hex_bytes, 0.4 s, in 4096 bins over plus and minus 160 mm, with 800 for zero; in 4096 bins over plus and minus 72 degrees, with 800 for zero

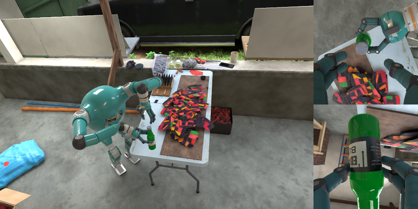R -171 1154 943, 88 41 -24, 18 19 97, 47, tips 0 -31 145, 12 34 146, -12 31 146. L -176 1000 992, 2 97 -23, -75 17 64, 66, tips 0 42 145, 12 -41 146, -12 -41 147. Base. Camera 1312, -7 66 75, 99 11 0

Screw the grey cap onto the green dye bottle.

64A8DAB168538198D5C018008008008008008008008008004D68A271A7FE7FC49553C8008228008007D78008007DE800800800800
